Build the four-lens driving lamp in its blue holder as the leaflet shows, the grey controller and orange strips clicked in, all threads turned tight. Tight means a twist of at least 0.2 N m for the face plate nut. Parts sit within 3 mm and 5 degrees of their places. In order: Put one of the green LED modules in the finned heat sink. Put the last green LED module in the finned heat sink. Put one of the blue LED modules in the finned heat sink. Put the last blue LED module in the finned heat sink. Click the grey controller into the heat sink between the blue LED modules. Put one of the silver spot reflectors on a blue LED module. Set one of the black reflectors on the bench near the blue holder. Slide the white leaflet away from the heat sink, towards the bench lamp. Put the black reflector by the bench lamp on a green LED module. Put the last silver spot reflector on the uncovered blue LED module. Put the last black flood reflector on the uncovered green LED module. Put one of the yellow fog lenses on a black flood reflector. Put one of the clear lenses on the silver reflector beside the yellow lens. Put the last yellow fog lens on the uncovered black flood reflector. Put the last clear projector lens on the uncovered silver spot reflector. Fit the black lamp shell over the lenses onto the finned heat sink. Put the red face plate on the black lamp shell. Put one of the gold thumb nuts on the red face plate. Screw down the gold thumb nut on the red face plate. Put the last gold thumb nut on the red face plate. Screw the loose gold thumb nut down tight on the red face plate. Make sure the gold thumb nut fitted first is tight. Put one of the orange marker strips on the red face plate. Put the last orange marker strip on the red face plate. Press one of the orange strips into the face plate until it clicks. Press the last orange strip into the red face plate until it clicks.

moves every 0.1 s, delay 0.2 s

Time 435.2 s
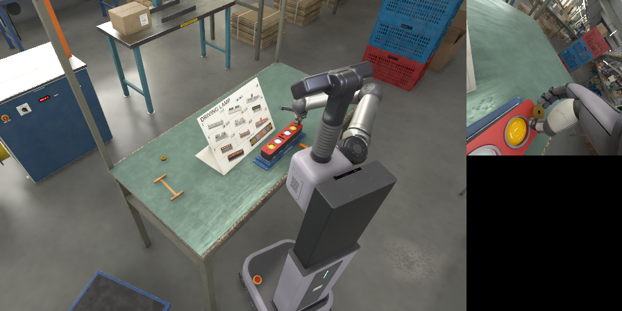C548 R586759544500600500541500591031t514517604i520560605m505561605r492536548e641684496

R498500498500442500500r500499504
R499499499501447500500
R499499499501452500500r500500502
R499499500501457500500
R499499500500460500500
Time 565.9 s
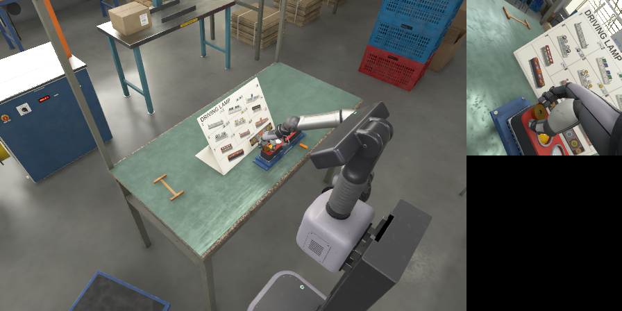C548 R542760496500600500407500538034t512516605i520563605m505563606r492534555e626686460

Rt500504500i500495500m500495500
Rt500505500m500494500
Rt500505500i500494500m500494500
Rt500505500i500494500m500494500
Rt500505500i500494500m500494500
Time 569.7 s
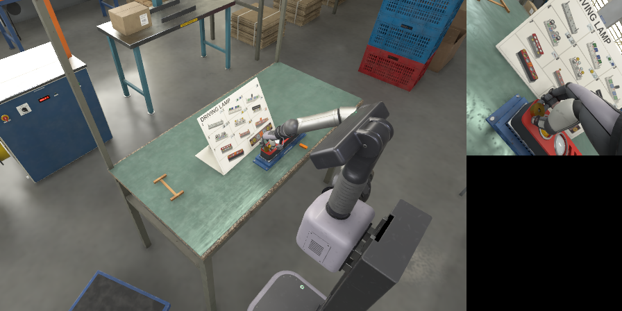C548 R543760497500600500421500562017t511523604i518555605m505552604r492536547e623681460

R500499499500508500500
R500499499500514500500
R500499499500514500500
hold
Rt511533484i499480492
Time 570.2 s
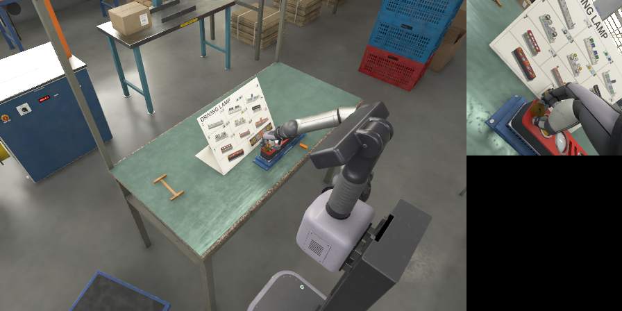C548 R542760497500600500428500569017t509523604i518555605m505552605r492536547e623681460

hold
hold
R499499499500507500500
R499499499501513500500
R499499499501513500500t511533484
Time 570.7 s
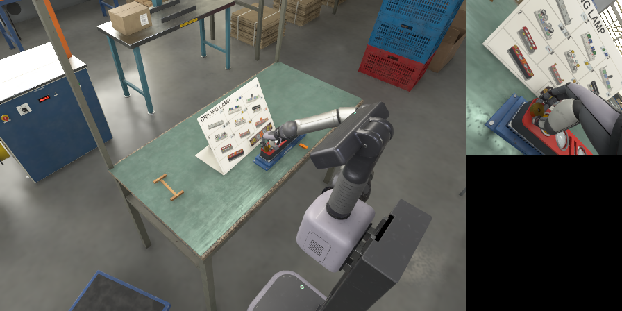C548 R543760497500600500431500572017t510524604i522554605m505552604r492536547e623681460

hold
Rt513533484
hold
Rt514533484
hold
Rt515534483i494480491
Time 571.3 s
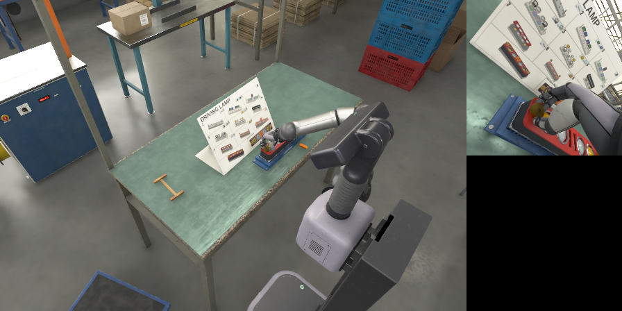C548 R543760497500600501440499580016t508524604i522554605m505552605r492536547e622681461

R499499499500502500500
R499499499500507500500
R498498498500512500500i502480492m499490496
R496498497500511500500m500497499
Rt508531483i502478491m500504503
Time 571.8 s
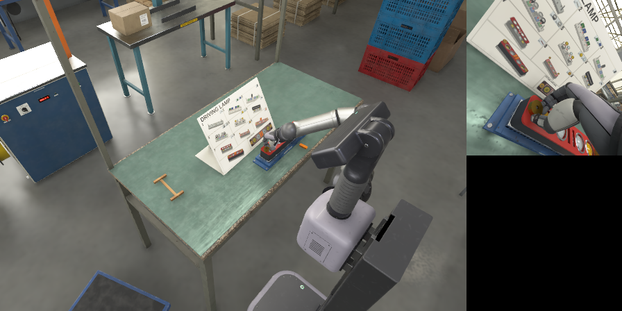C548 R544760497500600500444500583010t514526604i514554605m504543601r492536547e622681461

Rt507529485i498479491m500498498
Rt502529485i496481493m500496497
hold
Rt506527487
Rt509525487i498478492m500495498
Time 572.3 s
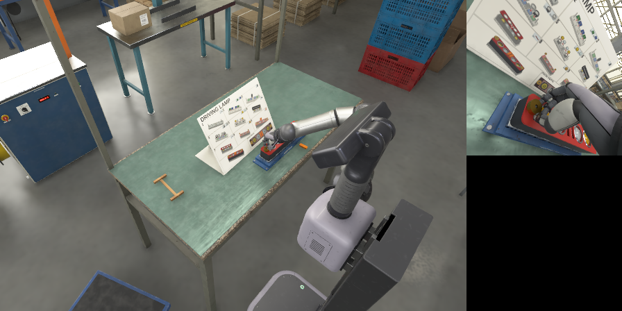C548 R544760498500600501451500587005t509530602i519555605m504539599r492536547e620681461

Rt509520491i498481493m500494498
R498499495t506509497i498487496m500494499
R501498496t505502500i497492498m500496500
R501495496t504499501i499494498m500497499
R501491496t504496502i499495498m500498499
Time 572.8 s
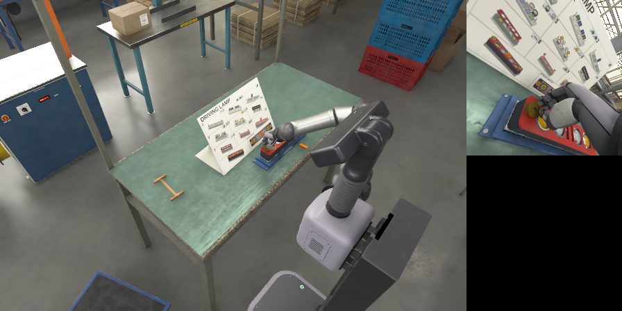C548 R544760499500600501451499587000t509541599i520548605m505546603r492536547e620680461

R500486495t503494503i499496499m500499500
R500484495t503494502i499497499
R500488496t503492502i500502500m500504501r500499502
R500494498t501485502i501512501m500513501r500498505
R500498500t500482502i501517501m500518501r500499506
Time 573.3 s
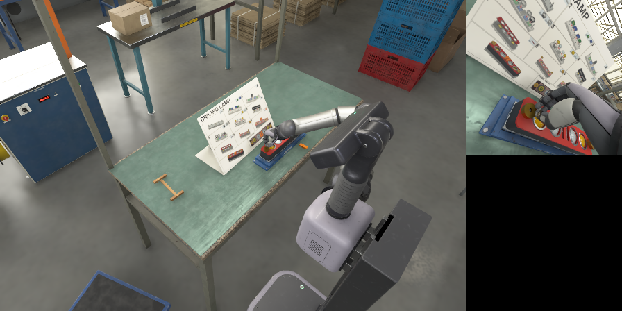C548 R544756498500600500451499587000t512534602i519546604m505546604r492536547e622680460

Rt500485502i500514501r500499507
Rt500491501i500508500
Rt500496500
hold
hold
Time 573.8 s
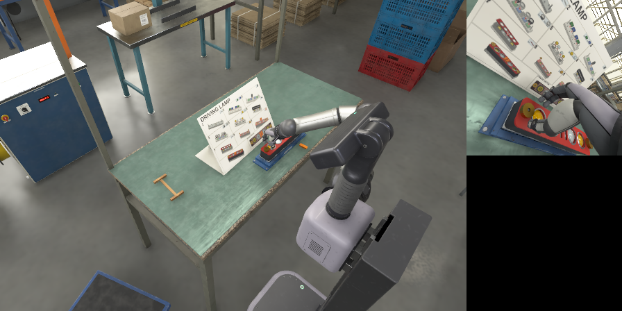C548 R544755498500600500451500587036t513515605i520564606m505564605r492534555e622679460

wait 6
R500495499
R500491499
R500488499
R499489499
R499492499
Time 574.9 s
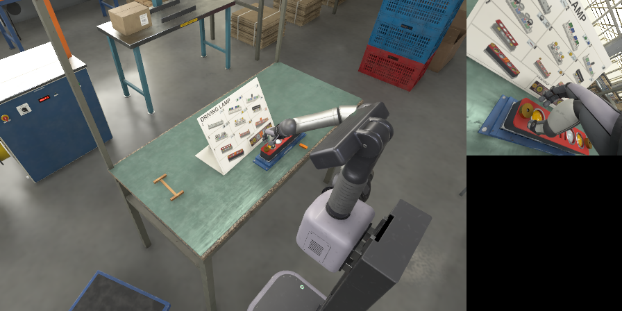C548 R544754498500600500451500587038t513514604i520565605m505564605r492534556e623679459

hold
hold
hold
hold
B499494500
B498483500
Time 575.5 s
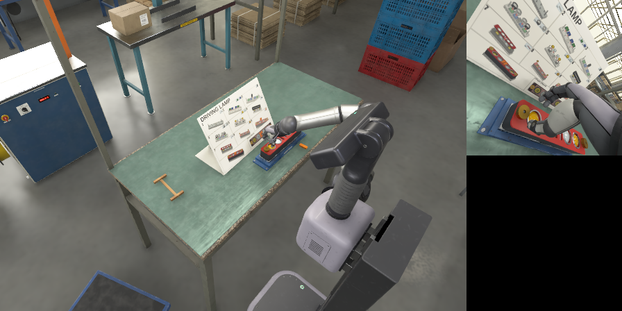C548 R544751498500600500451500587038t513514604i520565605m505564605r492534556e623678459

B497470500
B495458501
B494448501
B493441501
R501499500 B492437501
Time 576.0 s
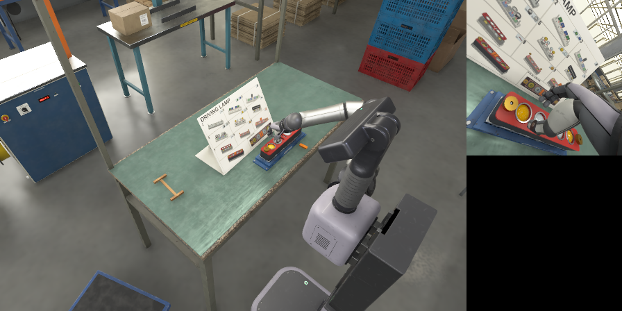C548 R552751505500600501451500587038t513514604i520565605m505564605r492534556e632678466

B492434501
B492434501
B492437500
B493442500
B494449501
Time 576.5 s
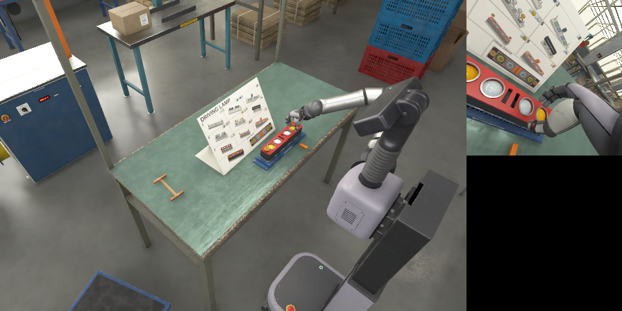C548 R577751527500600500450500587038t513514604i520565605m505564605r492534556e656678488

B495459501
B496470500
B498482500
hold
hold
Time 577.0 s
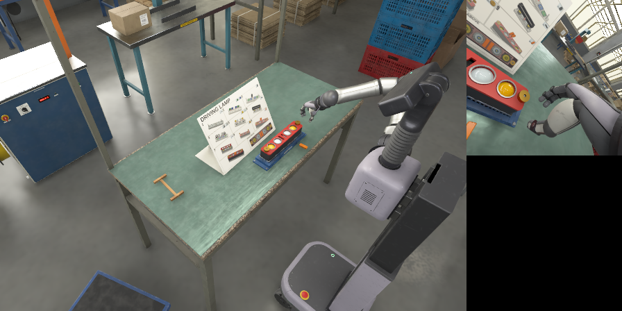C548 R596751543500600500450500587038t513514604i520565605m505564605r492534556e675678504

hold
hold
hold
hold
hold
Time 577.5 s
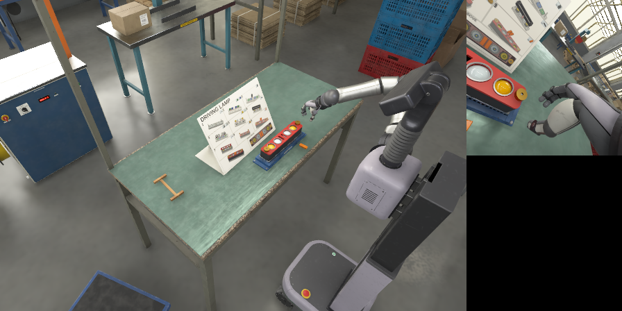C548 R597751544500600500450500587038t513514604i520565605m505564605r492534556e676678505

hold
hold
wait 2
R498499499500498500500
R497500499500495500500
R494500499500490500500
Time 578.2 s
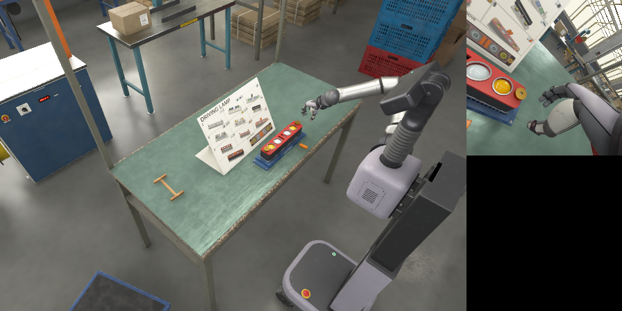C548 R597751544500600500450500587038t513514604i520565605m505564605r492534556e676678505

R491501499500486500500
R489501498500481500500
R487501498500479500500
R487501498500478500500
R486501498500478500500
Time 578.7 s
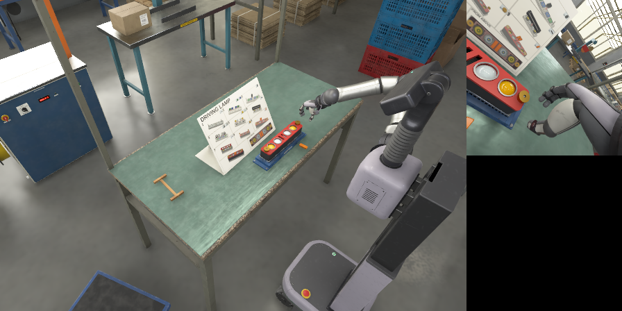C548 R594751544500600500437500578038t513514604i520565605m505564605r492534556e675678505

R486500498500477500500
R486500498500477500500
R487501499500479501500
R489502499500481501500
R492506499500486500500
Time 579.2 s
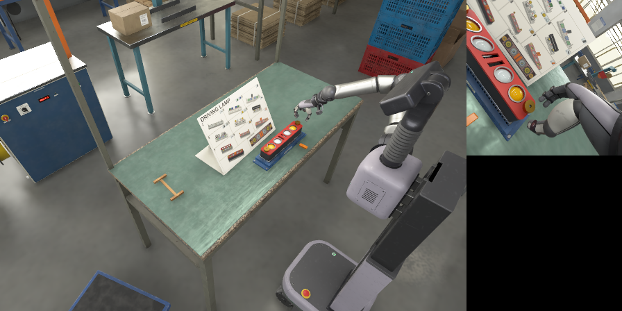C548 R589752544500600500415500553038t513514604i520565605m505564605r492534556e672679507

R495510498500491500500
R498509498
hold
hold
hold
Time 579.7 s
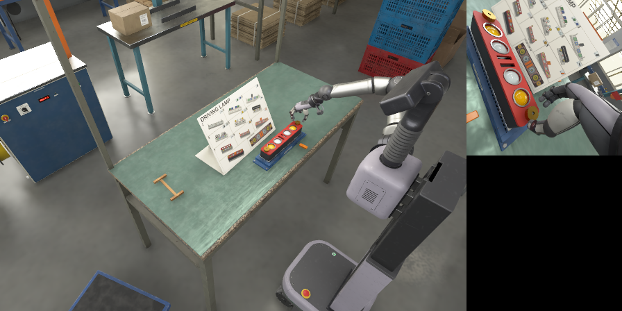C548 R585755543500600500406500535038t513514604i520565605m505564605r492534556e670683509

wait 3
R499504499t500504500i500498500m500499500
R499508499t500509499i500496499m500497499r500500498
R499511499t500504500i500498500m500499500r500499500
R499511499t500498500
R499507499r500500501
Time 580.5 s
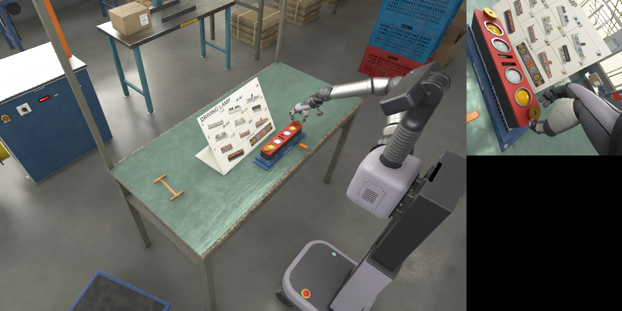C548 R585757543500600500406500535033t513518604i520563605m505563605r492534555e670683509

hold
hold
Rt500504500i500495500m500496500
R500500499t500505500
Ri500494500m500495500
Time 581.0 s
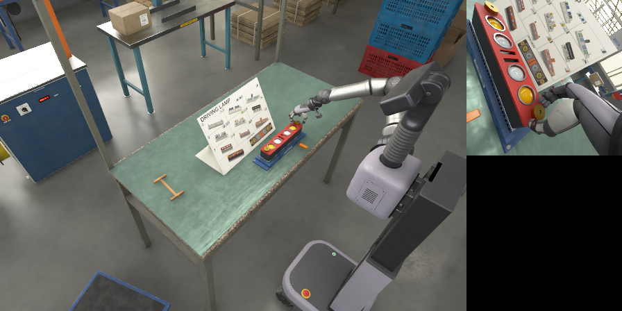C548 R585760543500600500406500535034t513516604i520562605m505563605r492534556e668684510

Rt500504500i500494500m500495500
Rt500499500i500494500m500496500
Ri500494500m500495500
Ri500499500m500495500
Rt500506499i499495499m500498499
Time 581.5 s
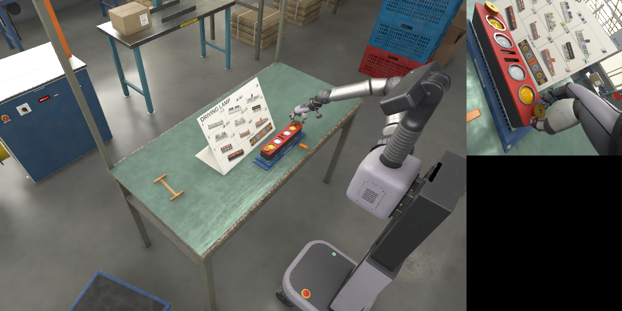C548 R585760543500600500406500535023t513520604i520555606m505556605r492534556e668684510

Rt502520494i498489496m500493496r500500498
Rt502527491i497486494m500489494
Rt502525492r500500497
Ri498486495
Rt503524492m500489496r500500498
Rr500500498
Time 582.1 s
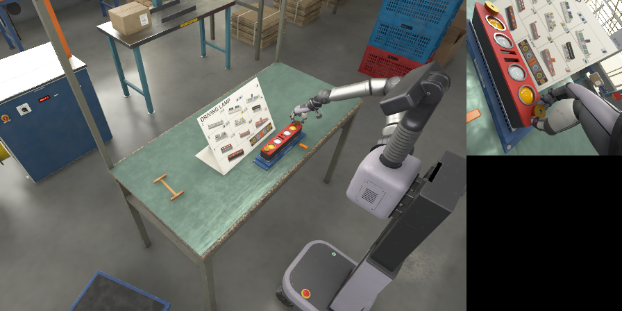C548 R585760543500600500406500535019t512522604i519553605m505554604r492534553e668684510

Rr500500498
hold
Rm499488495r500500498
R500499499
R500499500501502500500
R500499500501510500500t503524491r500501498e495491498
R500499500501517500500
R500499501500515500500
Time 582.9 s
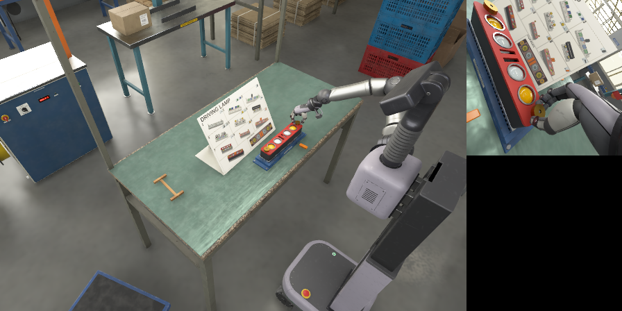C548 R585760544500600500407500537018t512522604i521552605m505553605r492534549e668683509

R500499501500509500500t505526490i496485494r500501499
Rt506529488i496484494m499486493
Rt507533486i496483493m499484493
Rt508534484i496482492m499484492
hold
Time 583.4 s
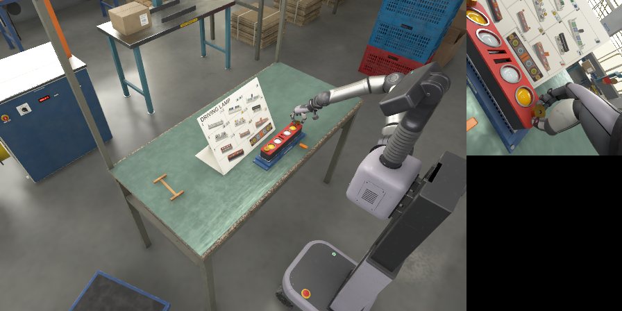C548 R585760544500600500414500550018t510522604i521551605m505554605r492536547e665678508

hold
R500499500500508500500
R501499500500515500500
R500499501500514500500t510533484
hold
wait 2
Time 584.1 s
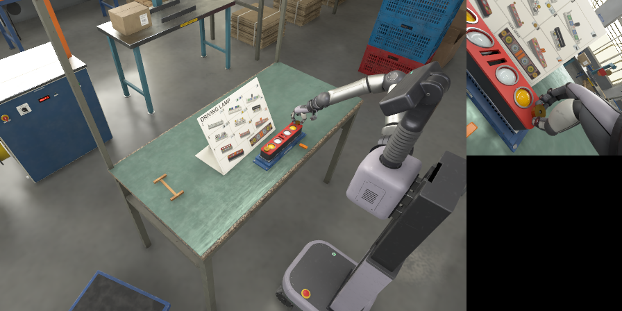C548 R585760544500600500420500560018t509522604i521551605m506554605r492536547e663676508

R500499500
hold
Rt511534484i496482492m499483492
R500499500500502499500
R501499500500509499500
R500499499500515500500
